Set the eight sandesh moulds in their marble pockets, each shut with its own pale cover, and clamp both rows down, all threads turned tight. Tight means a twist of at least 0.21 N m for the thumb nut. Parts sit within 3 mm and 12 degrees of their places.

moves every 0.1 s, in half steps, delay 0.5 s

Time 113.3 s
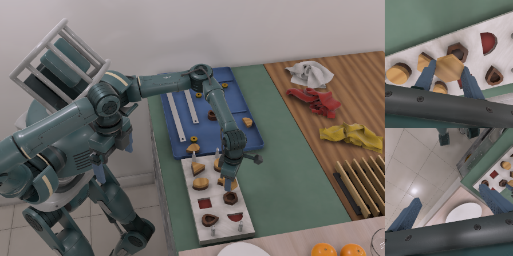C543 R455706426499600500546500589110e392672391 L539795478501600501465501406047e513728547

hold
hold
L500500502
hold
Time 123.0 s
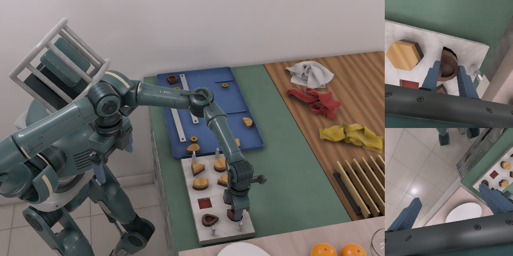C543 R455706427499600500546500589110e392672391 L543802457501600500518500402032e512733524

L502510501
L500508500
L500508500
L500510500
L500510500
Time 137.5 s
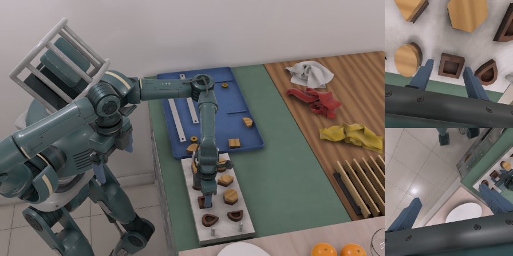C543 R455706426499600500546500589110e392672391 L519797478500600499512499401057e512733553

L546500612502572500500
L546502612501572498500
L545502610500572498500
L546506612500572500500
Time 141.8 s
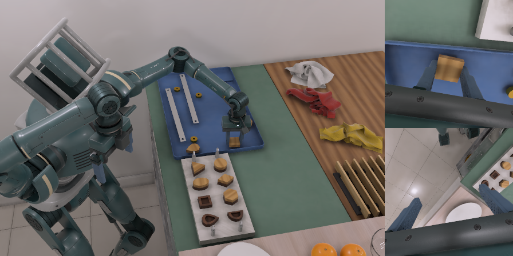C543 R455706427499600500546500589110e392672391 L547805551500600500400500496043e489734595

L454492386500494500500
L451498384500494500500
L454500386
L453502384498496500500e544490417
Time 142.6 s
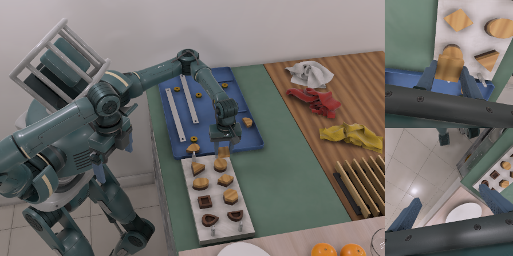C543 R455706427499600500546500589110e392672391 L531787510500600501401501488043e504730577

L474540434498496500500
L485542463
L494532485
L499516496
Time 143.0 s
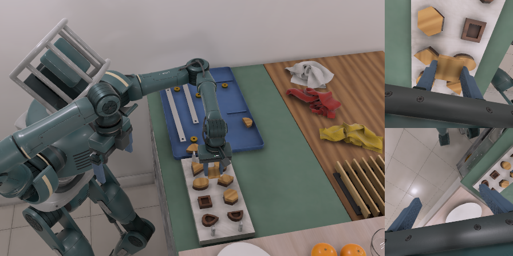C543 R455706427499600500546500589110e392672391 L520790482500600501401500483043e512729556

hold
L500500502
hold
hold
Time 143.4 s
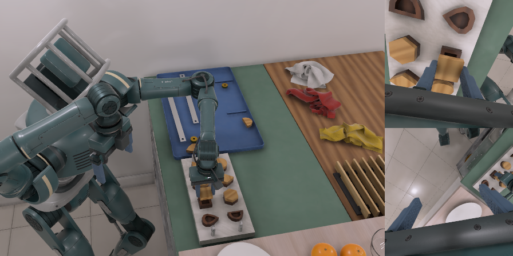C543 R455706427499600500546500589110e392672391 L516798472500600500402500481043e513733547

hold
L502504501
L502508501
L500510502
L500510500
L500510500
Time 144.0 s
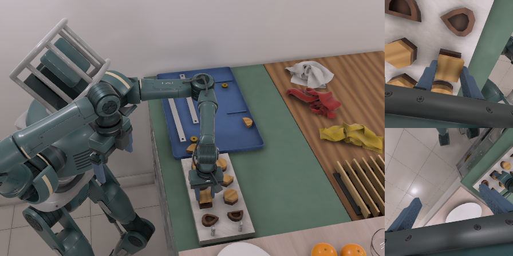C543 R455706427499600500546500589110e392672391 L516798472500600500402500482043e513734547

L500510498
L500510498
L500508500
L500504500
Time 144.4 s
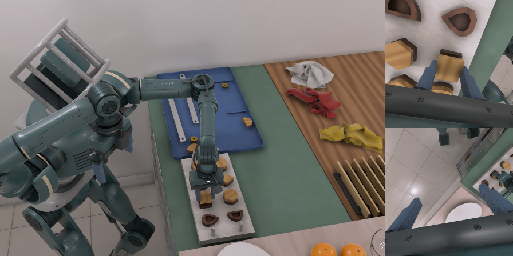C543 R455706427499600500546500589110e392672391 L516800473500600500402500482043e513735547

L500502500
hold
hold
L500500500500500500510
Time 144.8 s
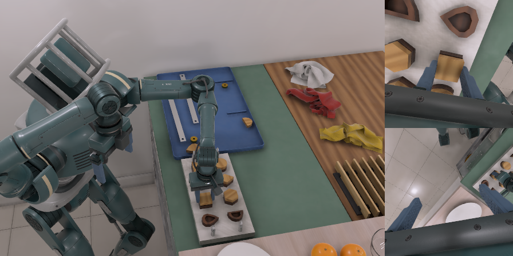C543 R455706427499600500546500589110e392672391 L516802473500600500402500482043e513736546

hold
hold
hold
L501488504
L501466512
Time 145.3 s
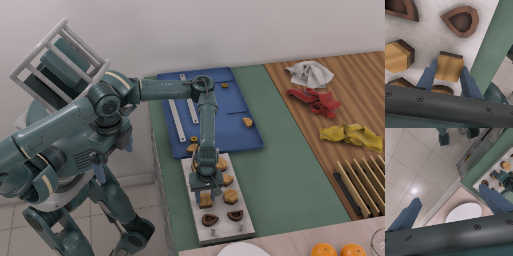C543 R455706427499600500546500589110e392672391 L516803473500600500402500482046e513736546

L498450535500506500500
L495444571500514500500e486466571
L493454600500526500500
L492472619500536500500
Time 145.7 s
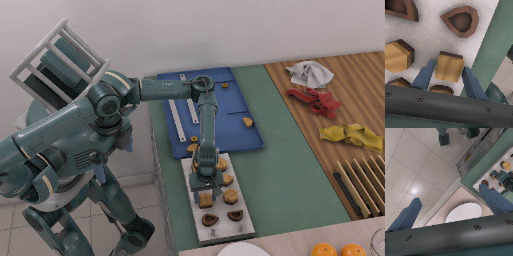C543 R455706427499600500546500589110e392672391 L516802473500600500402500482053e513735547

L491488624502542500500
L491496624502544500500
L491500626502546500500
L489500626500546502500
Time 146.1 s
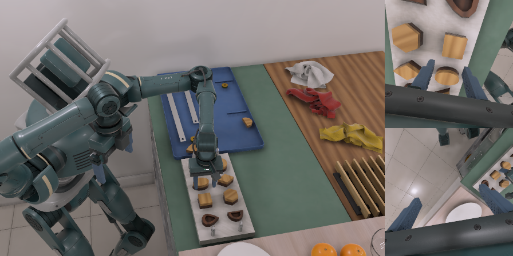C543 R455706427499600500546500589110e392672391 L515790490500600499400500496053e510729561

L487506625500544502500
L484514621500544500500
L480532604502542500500
L475556576502538500500
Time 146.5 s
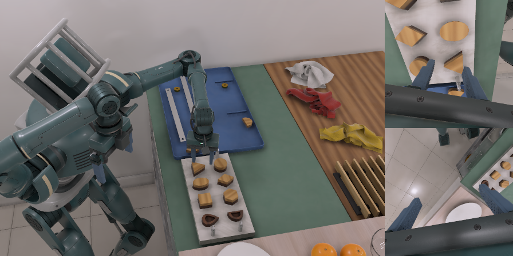C543 R455706427499600500546500589110e392672391 L514789513501600500403501524053e497731587

L480566544502530501500
L488556519502516501500
L498536507500506500500
L500516502
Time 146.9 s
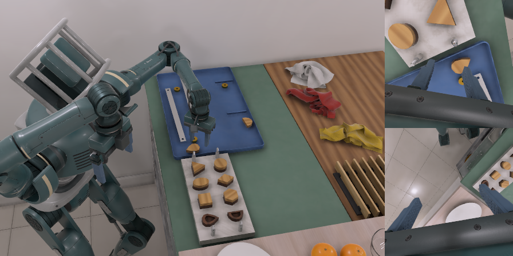C543 R455706427499600500546500589110e392672391 L510792539501600499416501554053e476734605

hold
hold
hold
L499508496
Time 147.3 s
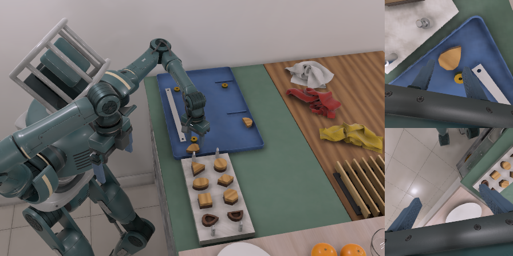C543 R455706427499600500546500589110e392672391 L507804544500600500424500565053e470734608

L499516494502500500500
L499522496
L501522498
L500516500
L500512500
hold
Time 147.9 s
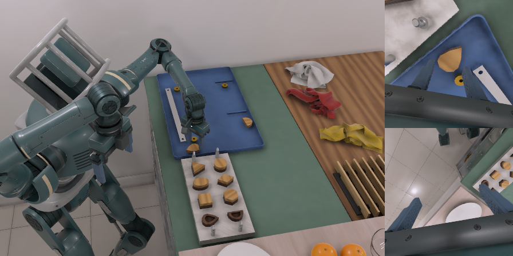C543 R455706427499600500546500589110e392672391 L507806544500600500424500565053e471734608

hold
hold
L500500500500500500480
hold
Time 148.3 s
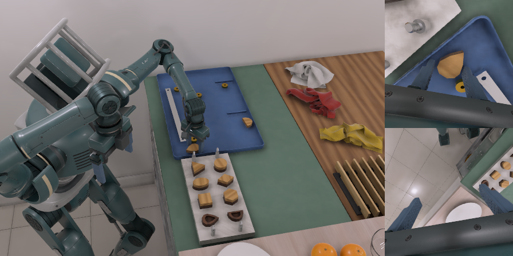C543 R455706427499600500546500589110e392672391 L507810544501600500424500565053e473735607

hold
hold
L500490500
L502472500
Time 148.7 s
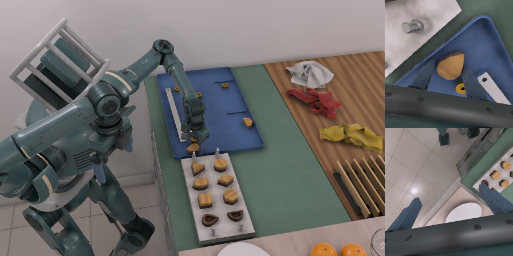C543 R455706427499600500546500589110e392672391 L507810544501600501424500565044e473735607

L503450495500492500500
L506430490500476500500
L511424479500458502500
L518426465500440502500
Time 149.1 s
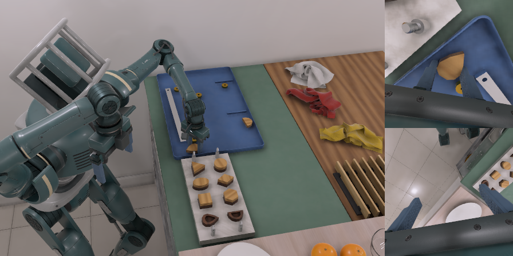C543 R455706427499600500546500589110e392672391 L507809544501600501424500565042e473735607

L520440446500430502500
Re502500500 L515462426500428500500e569486452
L512480415500426500500
L511490411500424500500
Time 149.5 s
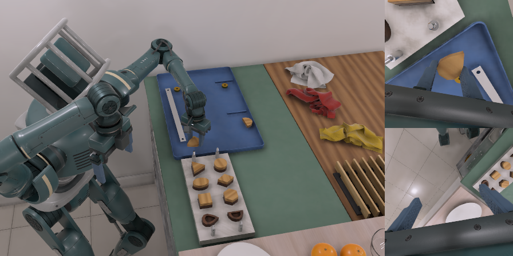C543 R455706427499600500546500589110e392672391 L508796541500600500414500551042e473734607

L507500412500426500500
L507502412500426498500
L509500409500426498500
L509500409500426500500e551488420
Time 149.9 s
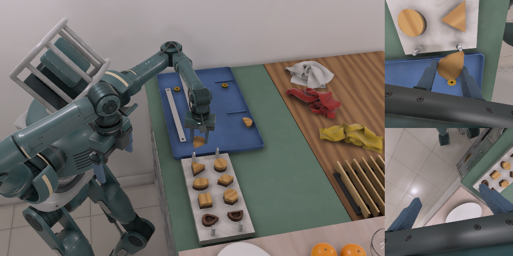C543 R455706427499600500546500589110e392672391 L512786527500600500400500500042e487731597

L506500408498426500500e544486417
L507500410498424499500
L507500410500424498500
L506500408500426500500
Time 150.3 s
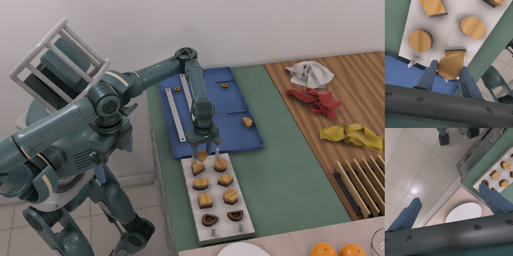C543 R455706427499600500546500589110e392672391 L514786505500600500419500442042e501730581

L505500410500426500500
L505504412500426498500
L505510412500426498500
L505518412500426498500
